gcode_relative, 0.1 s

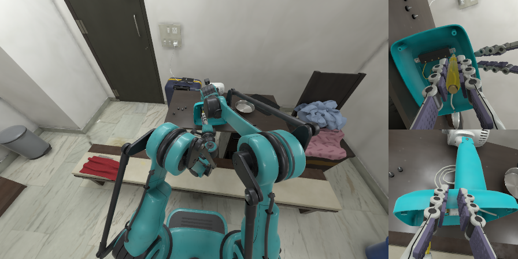R 769 -22 213, 72 -4 -70, -4 -100 2, 17. L 662 5 158, 98 17 -11, 12 -5 99, 14. Camera 49 7 766, 64 6 -77, 9 -100 0

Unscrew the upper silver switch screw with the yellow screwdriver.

T1 G91 G1 X0.0 Y0.0 Z0.0 A0.0 B0.0 C0.0 S17.1
T2 G91 G1 X-1.9 Y-0.2 Z-0.1 A1.5 B0.5 C-0.5 S0.0
